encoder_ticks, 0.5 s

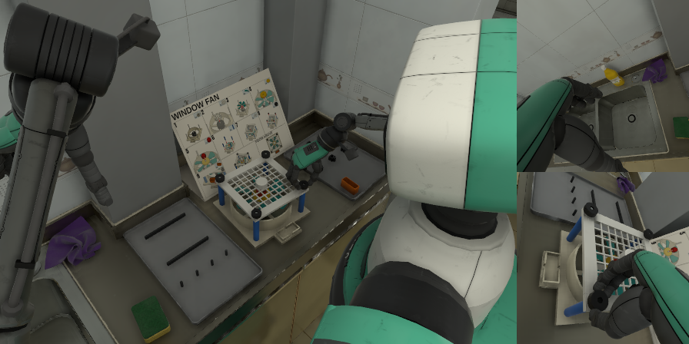R joints -38 61 21 103 93 -49 -53, 337 -419 909, 0 1 -100, 76 65 0, 21, tips 14 27 124, 23 64 125, 6 63 125, -10 40 61, -21 39 55. L joints 95 44 -46 110 73 -115 53, 424 172 1387, 0 0 -100, -100 0 0, 96, tips 15 12 123, 21 -106 124, 4 -106 125, -13 -107 122, -28 -104 102. Torso joints 394. Base. Camera 59 356 1719, 35 -64 -69, -87 -49 1
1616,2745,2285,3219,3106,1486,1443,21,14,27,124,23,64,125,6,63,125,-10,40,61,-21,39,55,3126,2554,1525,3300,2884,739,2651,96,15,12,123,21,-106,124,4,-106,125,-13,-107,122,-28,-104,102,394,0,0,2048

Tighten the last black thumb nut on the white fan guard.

1666,2423,2300,3438,2334,1379,2317,5,17,42,121,23,56,123,6,55,123,-10,41,57,-21,41,51,3128,2553,1525,3298,2884,739,2649,96,15,12,123,21,-106,124,4,-106,125,-13,-107,122,-28,-104,102,393,0,0,2048
